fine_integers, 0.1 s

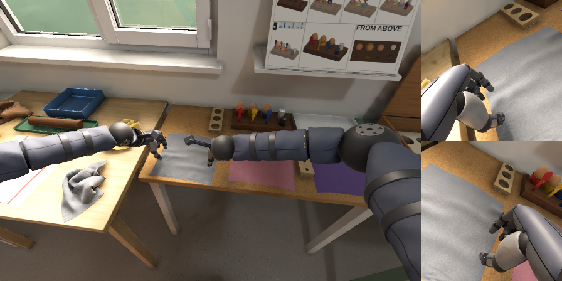R 585 56 42, 1 21 -98, 100 -7 0, 22, tips 15 21 124, 15 73 125, 6 43 74, -10 40 66, -21 39 59. L 601 256 41, -2 -21 -98, -100 8 0, 27, tips 15 -18 124, 15 -76 126, 6 -44 74, -10 -40 66, -22 -39 60. Base. Head 6 46. Camera 131 8 618, 69 7 -72, 10 -99 0
58490,5584,4155,-21836,-20397,-2268,2194,1505,2113,12382,1526,7271,12511,635,4344,7393,-989,3993,6604,-2118,3923,5926,60093,25639,4072,20218,-21794,2144,2679,1520,-1809,12423,1493,-7620,12582,622,-4356,7415,-989,-3995,6625,-2160,-3914,5997,0,0,0,1032,8023

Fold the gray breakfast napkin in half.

60166,5540,3753,-21910,-20296,-2198,2562,1499,1809,12395,1492,7559,12526,631,4349,7380,-996,4000,6559,-2089,3949,5892,61867,25658,3613,20220,-21807,2123,2693,1539,-1773,12423,1521,-7555,12546,542,-4364,7444,-990,-3995,6632,-2134,-3874,5983,-1,0,0,1028,8023
